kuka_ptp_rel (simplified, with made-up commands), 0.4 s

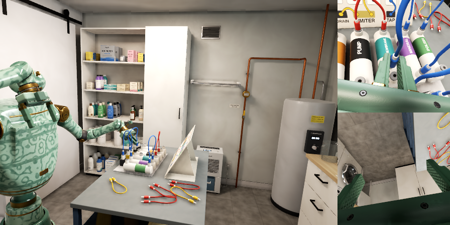R joints 141 53 -84 123 -113 127 -153, 370 -216 436, 42 -1 -91, 0 100 0, 110. L joints 1 45 28 103 96 -72 167, 498 480 149, 81 -30 -50, -35 -94 -2, 14. Torso joints 349. Base. Camera 1036 -932 642, -21 96 -17, 97 22 4

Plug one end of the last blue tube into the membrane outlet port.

R: PTP_REL {A1 0.05, A2 0.07, A3 0.03, A4 0.07, A5 0.03, A6 0.03, A7 0.00}
L: PTP_REL {A1 -1.29, A2 -1.27, A3 0.56, A4 0.88, A5 -0.57, A6 0.65, A7 -0.50}
L: GRIP(0.3)
